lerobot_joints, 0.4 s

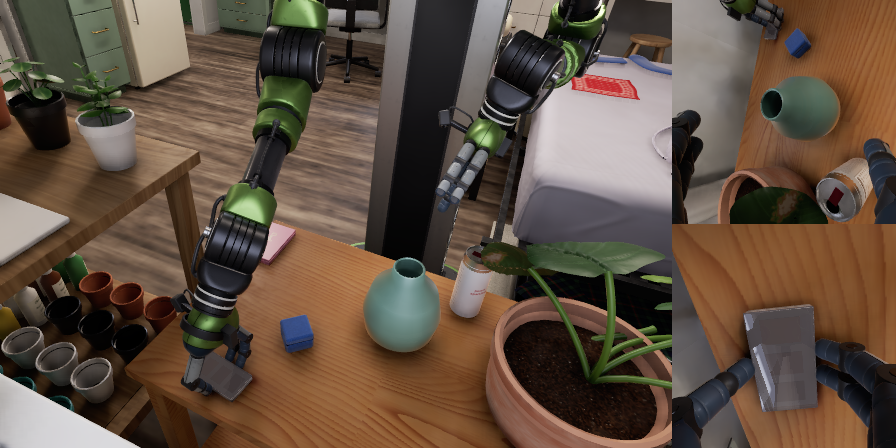R joints -11 26 41 -25 -31 -143, 638 -134 637, 0 0 -100, -99 15 0, 47, tips 0 -32 146, 12 32 147, -12 32 147. L joints -12 -35 140 14 -99 9, 327 126 866, 66 -25 -71, -75 -9 -66, 126, tips 0 75 145, 12 -74 147, -12 -74 147. Torso joints 609. Camera 959 180 1265, -74 -29 -61, -39 92 4
{"right_j1.pos": -11.2, "right_j2.pos": 25.7, "right_j3.pos": 41.4, "right_j4.pos": -25.0, "right_j5.pos": -31.2, "right_j6.pos": -142.5, "right_grip.pos": 38, "right_thumb_x.pos": 0.0, "right_thumb_y.pos": -32.1, "right_thumb_z.pos": 145.6, "right_index_x.pos": 11.5, "right_index_y.pos": 32.3, "right_index_z.pos": 146.9, "right_middle_x.pos": -11.5, "right_middle_y.pos": 32.4, "right_middle_z.pos": 147.0, "left_j1.pos": -11.9, "left_j2.pos": -35.3, "left_j3.pos": 139.8, "left_j4.pos": 14.2, "left_j5.pos": -99.5, "left_j6.pos": 9.3, "left_grip.pos": 100, "left_thumb_x.pos": 0.0, "left_thumb_y.pos": 75.2, "left_thumb_z.pos": 145.4, "left_index_x.pos": 11.5, "left_index_y.pos": -74.1, "left_index_z.pos": 146.5, "left_middle_x.pos": -11.5, "left_middle_y.pos": -74.1, "left_middle_z.pos": 146.5, "t1.pos": 608.7}

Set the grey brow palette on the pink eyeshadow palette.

{"right_j1.pos": -11.2, "right_j2.pos": 25.7, "right_j3.pos": 41.1, "right_j4.pos": -25.2, "right_j5.pos": -30.9, "right_j6.pos": -142.4, "right_grip.pos": 24, "right_thumb_x.pos": 0.0, "right_thumb_y.pos": -17.1, "right_thumb_z.pos": 140.7, "right_index_x.pos": 11.5, "right_index_y.pos": 20.2, "right_index_z.pos": 143.9, "right_middle_x.pos": -11.5, "right_middle_y.pos": 20.5, "right_middle_z.pos": 144.0, "left_j1.pos": -11.9, "left_j2.pos": -35.3, "left_j3.pos": 139.7, "left_j4.pos": 14.3, "left_j5.pos": -99.5, "left_j6.pos": 9.4, "left_grip.pos": 100, "left_thumb_x.pos": 0.0, "left_thumb_y.pos": 75.2, "left_thumb_z.pos": 145.4, "left_index_x.pos": 11.5, "left_index_y.pos": -74.1, "left_index_z.pos": 146.5, "left_middle_x.pos": -11.5, "left_middle_y.pos": -74.1, "left_middle_z.pos": 146.5, "t1.pos": 608.6}
